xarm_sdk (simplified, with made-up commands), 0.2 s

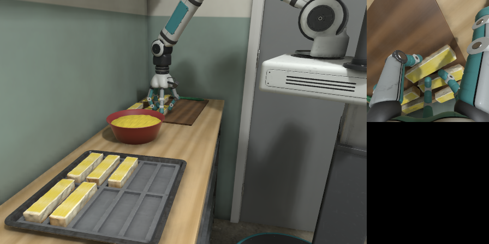R 642 -17 863, -1 0 -100, 96 27 -1, 50, tips 0 -33 146, 113 -37 129, 19 27 146, -19 27 147, -113 -37 129. Base. Camera -24 902 1205, 49 -80 -34, -85 -52 2
arm.set_servo_cartesian([641.9, -17.2, 862.6, -179.6, -0.1, 105.8])
arm.set_gripper_position(267)
arm.move_thumb(0.0, -32.5, 146.1)
arm.move_index(112.6, -36.7, 129.2)
arm.move_middle(19.3, 26.7, 146.4)
arm.move_ring(-19.1, 26.9, 146.5)
arm.move_little(-113.2, -37.0, 128.8)
base.move(0.0, 0.0, 0.0)

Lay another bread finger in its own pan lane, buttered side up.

arm.set_servo_cartesian([642.6, -17.5, 853.6, -179.7, 0.0, 105.8])
arm.set_gripper_position(229)
arm.move_thumb(0.0, -28.5, 146.1)
arm.move_index(112.2, -36.1, 129.3)
arm.move_middle(16.3, 22.7, 146.4)
arm.move_ring(-16.1, 22.9, 146.5)
arm.move_little(-113.1, -37.1, 128.9)
base.move(-0.1, 0.2, 0.0)
